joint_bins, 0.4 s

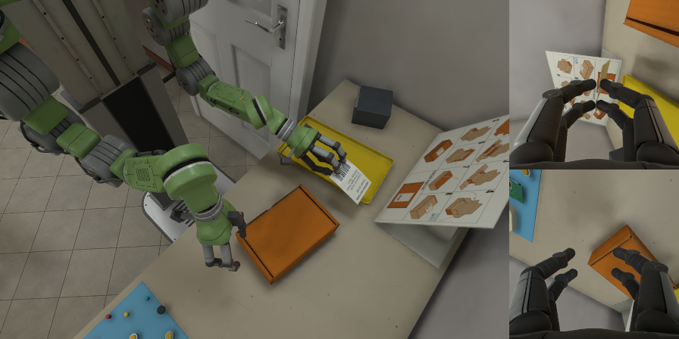R joints -15 -15 82 61 51 -147 -55, 530 -111 968, 29 -5 -96, -54 81 -21, 55, tips 19 -35 147, 18 36 146, -18 36 147, -18 -36 147. L joints -3 -42 57 93 -10 -45 32, 584 228 955, 94 18 -30, -30 -3 -95, 4, tips 18 15 145, 18 -5 143, -18 -5 142, -18 11 144. Torso joints 657. Base. Camera 688 -170 1578, -36 34 -87, 73 68 -4

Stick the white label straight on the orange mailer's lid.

141 215 93 36 151 126 130 46 128 135 128 128 117 128 128 120 128 128 135 128 111 119 113 146 105 169 128 7 128 130 129 128 125 130 128 125 130 128 130 129 128 128 128 128
